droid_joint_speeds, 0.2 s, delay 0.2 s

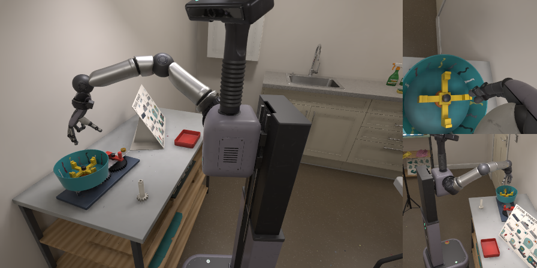R joints 130 22 35 71 -40 -60 1, 577 -128 259, -36 -13 -93, 85 36 -38, 81, tips 13 -11 103, 20 89 104, 5 90 105, -9 33 55. Torso joints 791. Base. Camera 136 623 688, 0 -88 -47, -100 -1 3

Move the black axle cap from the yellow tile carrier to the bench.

[-0.68, 0.41, 1.06, 0.23, -1.11, -0.02, 0.36, 0.00, 0.000, 0.000, 0.000, 0.000, 0.000, 0.000, 0.000, 0.000, 0.000, 0.000, 0.000, 0.000, 0.003, 0.000, 0.000, 0.00]
